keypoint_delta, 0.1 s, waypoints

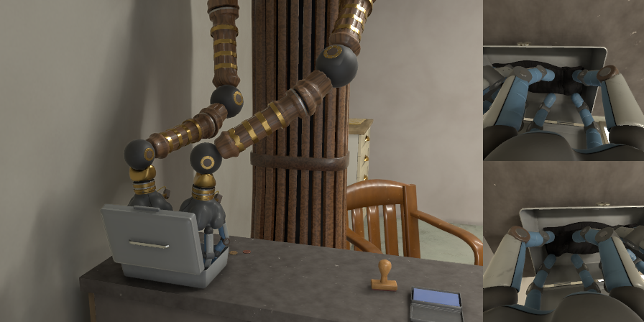R -245 539 1270, 10 99 -4, 42 -8 -90, 56, tips 0 -38 178, 37 0 178, 0 37 178, -38 0 178. L -124 539 1226, -11 99 4, 90 8 42, 56, tips 0 38 179, 38 0 179, 0 -38 179, -38 0 179. Camera 577, 0 21 98, 100 1 0

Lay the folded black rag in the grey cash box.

R498490501515499474491503524t500508497i489500495m500489495r511500496 L500491499497499499505500503t500500500i500500500m500500500r500500500
